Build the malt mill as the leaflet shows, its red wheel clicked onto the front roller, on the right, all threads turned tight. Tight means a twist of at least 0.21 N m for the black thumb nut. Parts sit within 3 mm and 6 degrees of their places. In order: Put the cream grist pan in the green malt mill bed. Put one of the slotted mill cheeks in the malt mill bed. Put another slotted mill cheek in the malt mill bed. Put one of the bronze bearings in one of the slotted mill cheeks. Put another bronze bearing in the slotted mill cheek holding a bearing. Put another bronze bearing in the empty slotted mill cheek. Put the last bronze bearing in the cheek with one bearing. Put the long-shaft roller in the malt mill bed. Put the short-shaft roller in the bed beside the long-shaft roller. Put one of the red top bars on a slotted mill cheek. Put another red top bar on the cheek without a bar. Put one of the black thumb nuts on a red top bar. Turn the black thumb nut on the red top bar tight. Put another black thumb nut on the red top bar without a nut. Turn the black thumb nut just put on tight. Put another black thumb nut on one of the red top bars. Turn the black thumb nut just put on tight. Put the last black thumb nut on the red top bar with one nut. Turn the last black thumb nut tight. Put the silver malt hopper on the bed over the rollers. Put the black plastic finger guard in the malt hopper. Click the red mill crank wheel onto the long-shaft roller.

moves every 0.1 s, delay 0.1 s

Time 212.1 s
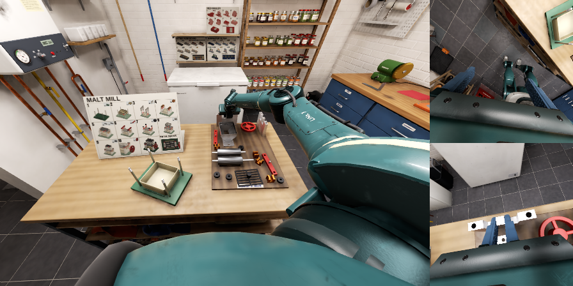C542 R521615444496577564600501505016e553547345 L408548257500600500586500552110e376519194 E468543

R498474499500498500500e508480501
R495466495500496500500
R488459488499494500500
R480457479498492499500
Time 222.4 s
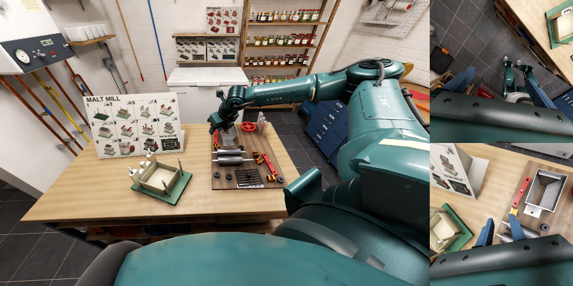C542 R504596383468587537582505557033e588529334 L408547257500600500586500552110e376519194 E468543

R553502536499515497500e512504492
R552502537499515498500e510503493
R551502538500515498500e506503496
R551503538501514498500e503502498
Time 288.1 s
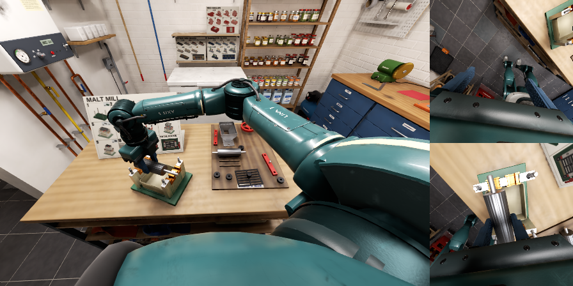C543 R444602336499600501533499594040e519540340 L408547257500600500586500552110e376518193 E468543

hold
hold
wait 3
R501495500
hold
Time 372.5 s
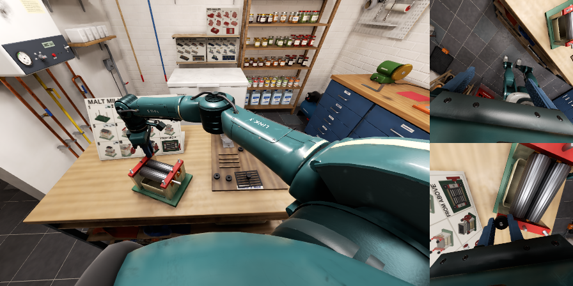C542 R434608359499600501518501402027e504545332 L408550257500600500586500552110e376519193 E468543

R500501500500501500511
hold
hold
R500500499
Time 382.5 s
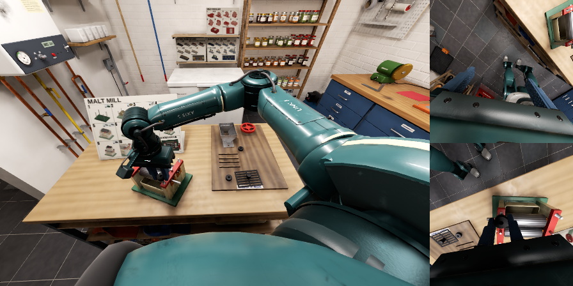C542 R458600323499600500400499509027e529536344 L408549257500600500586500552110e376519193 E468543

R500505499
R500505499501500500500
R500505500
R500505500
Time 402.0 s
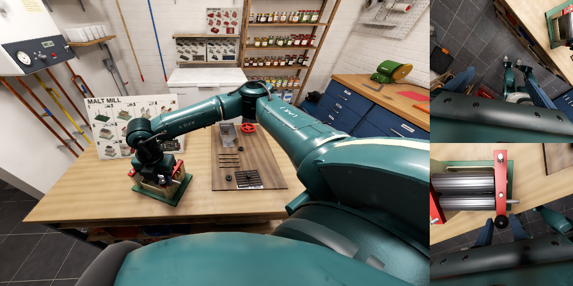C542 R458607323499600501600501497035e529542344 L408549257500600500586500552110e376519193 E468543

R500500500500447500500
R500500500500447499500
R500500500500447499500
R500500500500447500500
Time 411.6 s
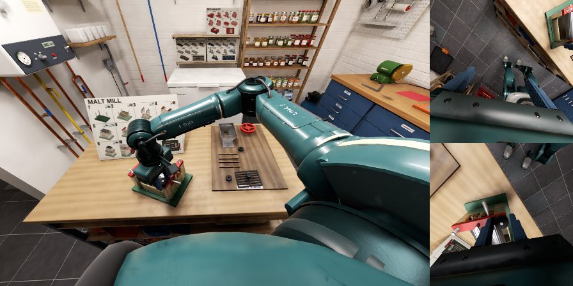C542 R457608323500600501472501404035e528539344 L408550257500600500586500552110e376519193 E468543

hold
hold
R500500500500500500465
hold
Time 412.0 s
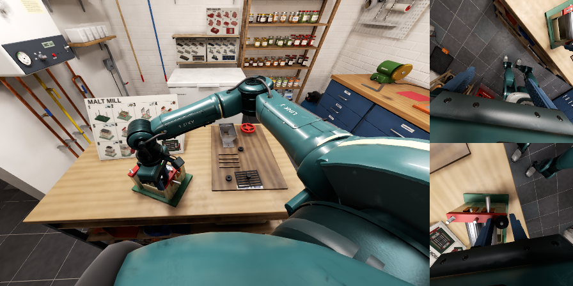C542 R458608323499600501490501401035e528539344 L408550257500600500586500552110e376519193 E468543

hold
hold
R500500500500504500500
R500500500500522500500e499497500
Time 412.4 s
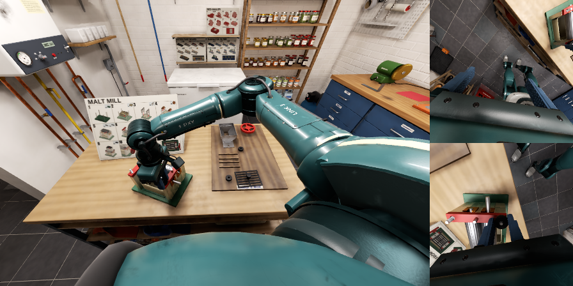C542 R458608323499600501490501401027e528539344 L408550257500600500586500552110e376519193 E468543

R500500501500541500500
R500500501500550500500
R500500501500552500500
R500500501500552500500
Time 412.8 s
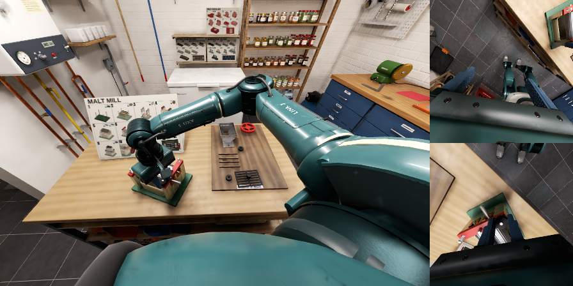C542 R458607323499600500435500424027e528539344 L408549257500600500586500552110e376519193 E468543

R500500501501552500500
R500500501501553500500
R500500501501553500500e500499500
R500500501501552500500
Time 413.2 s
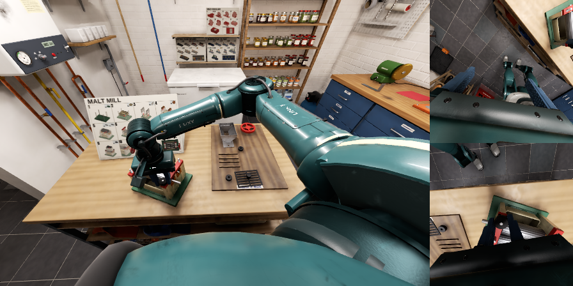C542 R458607323500600500400500492027e528540344 L408549257500600500586500552110e376519193 E468543

R500500501501552500500
R500500500501552500500
R501500500501552500500
R501500500501552500500e499497500
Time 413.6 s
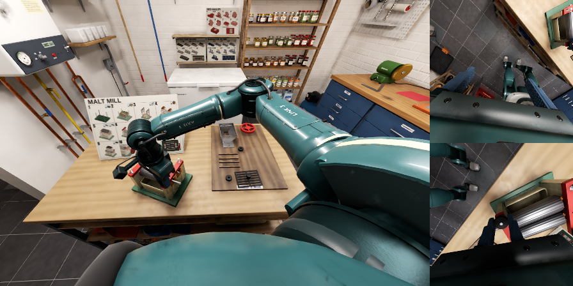C542 R458608323500600500423499564027e529540344 L408550257500600500586500552110e376519193 E468543

R500500500501552500500
R500500500501552500500
R500500500501552501500
R500500500501552501500
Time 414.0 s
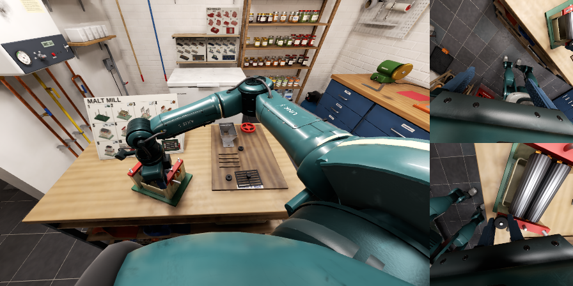C542 R458607323500600500490500599027e528540344 L408549257500600500586500552110e376519193 E468543

R500500500501552500500
R500500500501552500500
R500500500501552500500
R500500500501552500500
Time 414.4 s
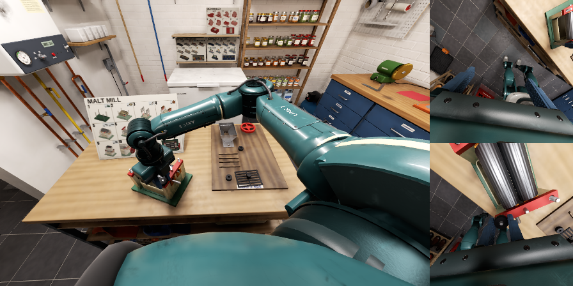C542 R458607323499600500562500578027e529541344 L408549257500600500586500552110e376519193 E468543

R500500500501552500500
R500500500501553500500e500499500
R500500500501551500500
R500500500500542500500
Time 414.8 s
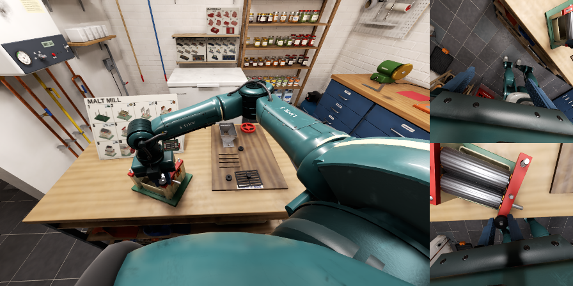C542 R458607323499600501599501512027e529542344 L408549257500600500586500552110e376519193 E468543

R500500500500533500500
R500500500500530500500
R500500500500527500500
R500500500500517500500
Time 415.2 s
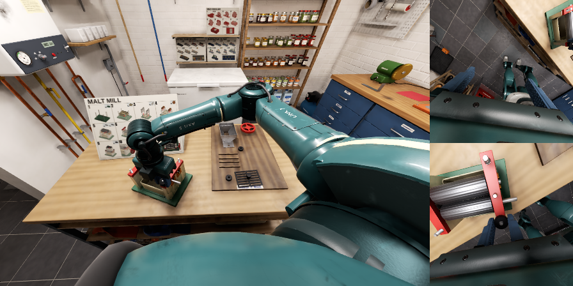C542 R458607323499600501593501463027e529543344 L408550257500600500586500552110e376519193 E468543

hold
hold
R500500500500511500500
R500500500500521500500
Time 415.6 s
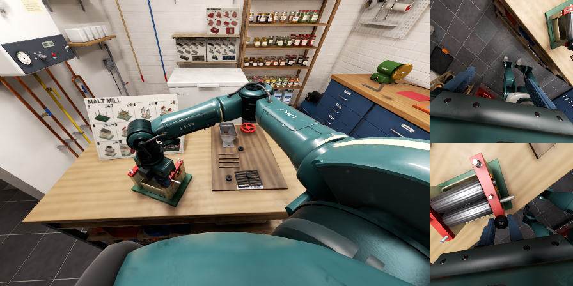C542 R458607323499600501588501453027e529543344 L408550257500600500586500552110e376519193 E468543

R500500500500526500500
R500500500500524500500e499497500
R500500500500516500500
hold
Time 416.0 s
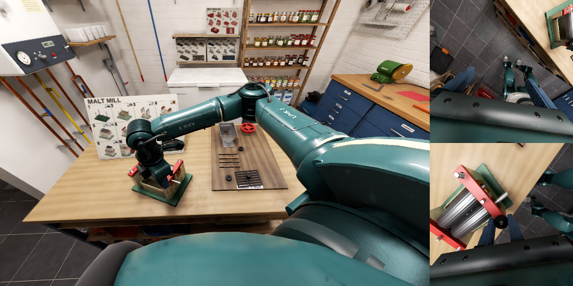C542 R457607323499600501569501428027e529543344 L408549257500600500586500552110e376519193 E468543

hold
hold
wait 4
R501500500500501500511
hold
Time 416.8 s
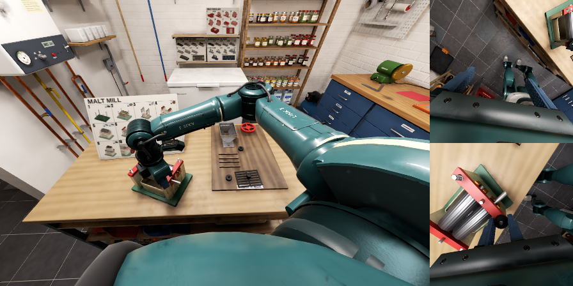C542 R457607323499600501567501426027e529543344 L408549257500600500586500552110e376519193 E468543

hold
hold
hold
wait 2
R500493500
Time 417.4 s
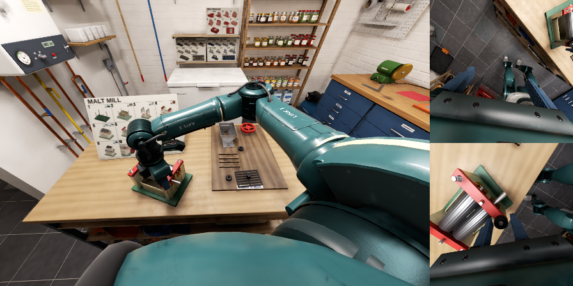C542 R458607323499600501566501425038e529543344 L408549257500600500586500552110e376519193 E468543

R501485501500499500500
R505479503500495500500
R510478504500489500507
R521485508500481500500
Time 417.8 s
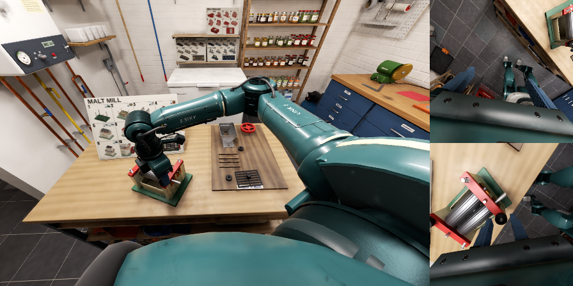C542 R459601323499600501570501429039e530540344 L408549257500600500586500552110e376519193 E468543

R529495512500475500500
R532504513499471499500
R530509512499470499500
R528512510500470500500
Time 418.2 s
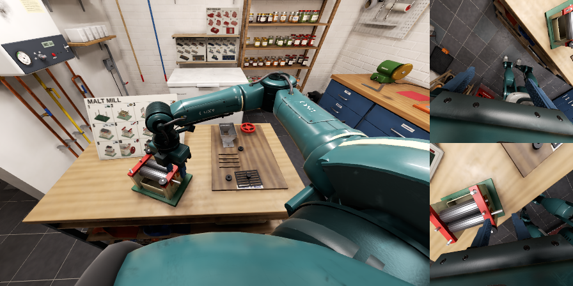C542 R471599328500600500592501460045e542538346 L408549257500600500586500552110e376519193 E468543

R526512510500469500500
R525511510500469499500
R525510509500469499500
R524511509500469500500
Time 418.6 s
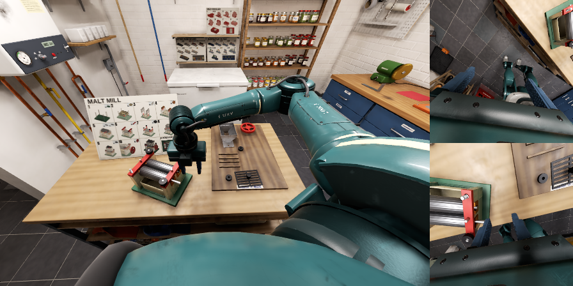C542 R482604332500600501600500505045e554540346 L408549257500600500586500552110e376519193 E468543

R524511509499469500500
R524510510499470500500e523500495
R524510510500470500500e523497495
R525511509500469500500
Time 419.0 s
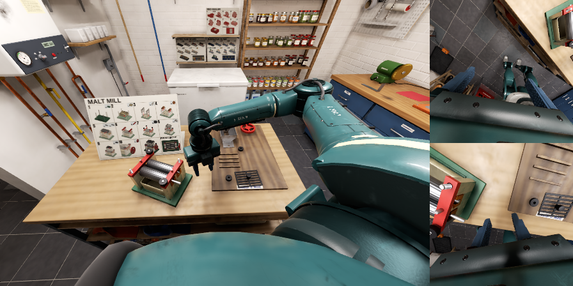C542 R493609336499600500587500549045e565542344 L408550257500600500586500552110e376519193 E468543

R525511509500469500500
R526511510500469499500
R528514510499469499500
R529515511499470500500
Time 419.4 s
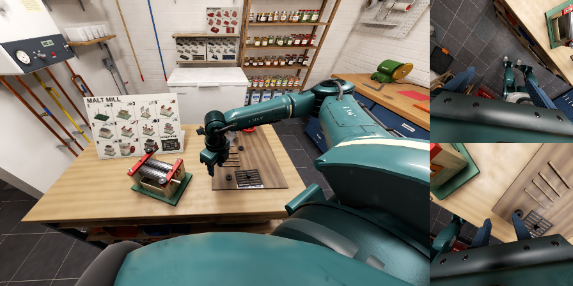C542 R504613340500600500556500583045e575540341 L408548257500600500586500552110e376518193 E468543

R529517511500472500500
R524521509500476500500
R517523507500482500500e509501495
R510519504500490500500e502502498
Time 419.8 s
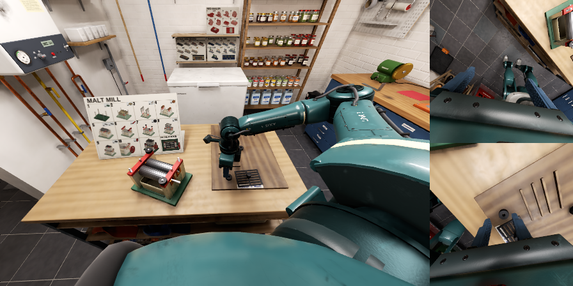C542 R515621344500600500521500598045e585542336 L408548257500600500586500552110e376518193 E468543

R503514501
R500508500
hold
hold
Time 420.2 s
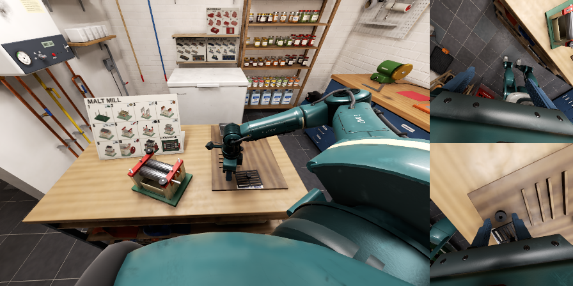C542 R517627345500600500515500599045e585544336 L408549257500600500586500552110e376519193 E468543

hold
hold
hold
R499499500
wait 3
R502506499
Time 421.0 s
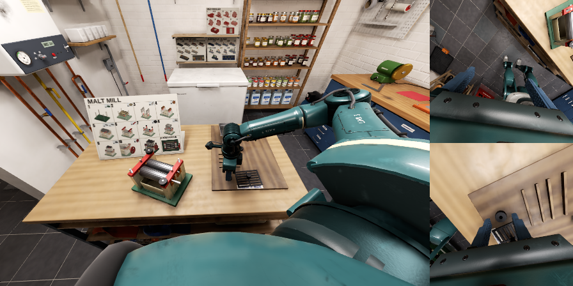C542 R516627345500600500516500599045e585544336 L408549257500600500586500552110e376519193 E468543

R503511498
R502514498
R501514499
R500512500
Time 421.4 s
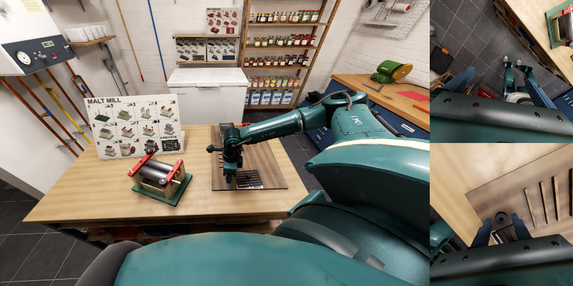C542 R517631344500600500516500599045e585546336 L408549257500600500586500552110e376519193 E468543

R500509500
R500505500
R500502500
hold
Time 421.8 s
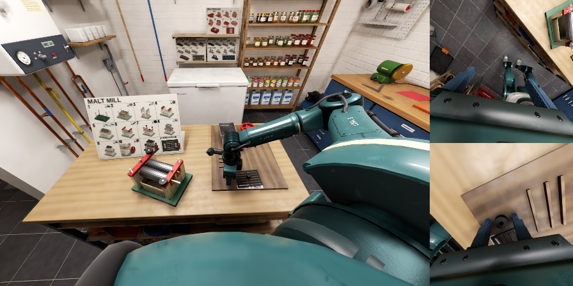C542 R517635344500600500516500599045e584547336 L408549257500600500586500552110e376519193 E468543

R500500500500500500460
R500500500500500500460
R500500500500500500461
hold
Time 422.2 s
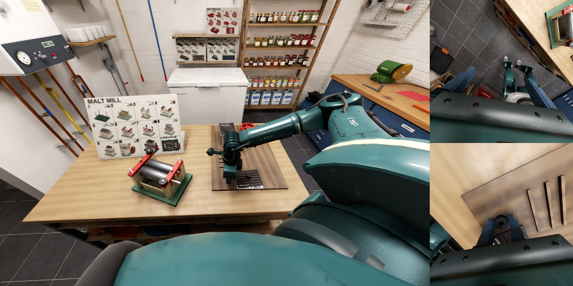C542 R517635344500600500515500599027e584547336 L408549257500600500586500552110e376519193 E468543

hold
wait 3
R500493500
R499484500500499500500
R498474500500495500500
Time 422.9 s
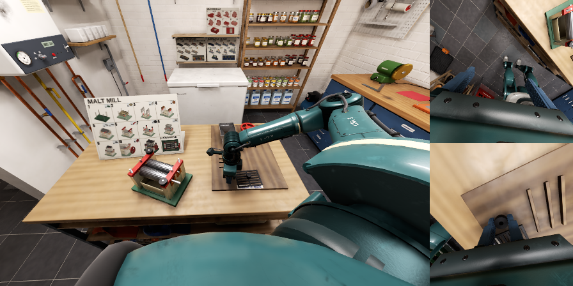C542 R517634344500600500516500599026e584547336 L408549257500600500586500552110e376519193 E468543

R495467500500490500500
R486458499500482500500
R476454498499476500500e485483509
R468458497499473500500
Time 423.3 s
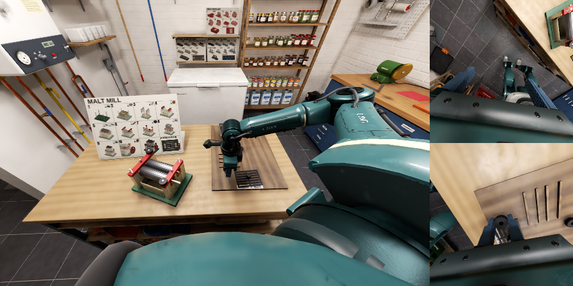C542 R514620344500600501500499600026e585543336 L408549257500600500586500552110e376519193 E468543

R463465496500471500500
R459474495500470500500
R458480495500470500500
R458485496500471500500
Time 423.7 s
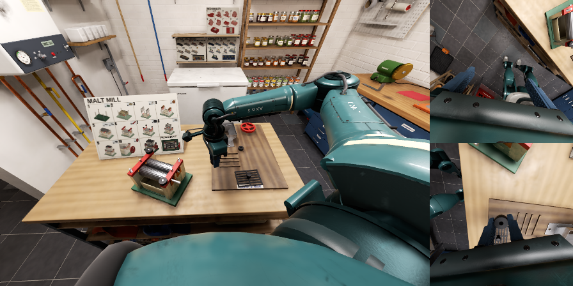C542 R499604342500600500458500591026e573536342 L408549257500600500586500552110e376518193 E468543

R458488496500471501500
R458491495500471501500
R458493495500470501500
R458495495500470500500e459496501
